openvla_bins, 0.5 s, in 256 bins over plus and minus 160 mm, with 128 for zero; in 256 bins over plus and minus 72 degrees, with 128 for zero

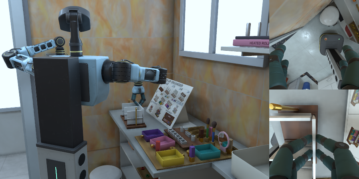R 27 103 1652, 2 98 21, 97 -6 22, 0, tips 19 -8 130, 19 8 131, -19 8 131, -19 -8 130. L -494 -102 1604, 1 98 21, 93 7 -35, 112, tips 19 66 131, 19 -66 131, -19 -66 131, -19 66 131. Base. Camera 568, -1 -98 -21

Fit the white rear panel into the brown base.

128 132 131 127 128 128 0 128 128 128 128 128 128 128 128 128 128 128 128 128 128 128 128 128 128 255 128 128 128 128 128 128 128 128 128 128 128 128 128 128 128
